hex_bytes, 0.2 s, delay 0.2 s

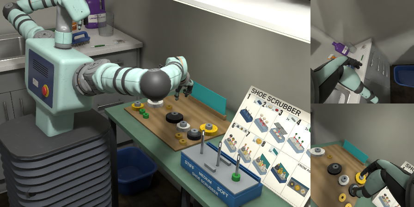R 122 650 1363, -18 96 22, 78 1 62, 24, tips 12 14 104, 13 64 105, 5 36 62. L -370 519 1930, 0 100 0, -19 0 -98, 81, tips 13 10 103, 18 -89 104, 3 -90 105. Base. Camera 862, 1 45 89, 100 -2 0

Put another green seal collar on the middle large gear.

A1483B9F880880C789B32800800800800800800800800800800800800800800800000800800800800800800800800800800800800
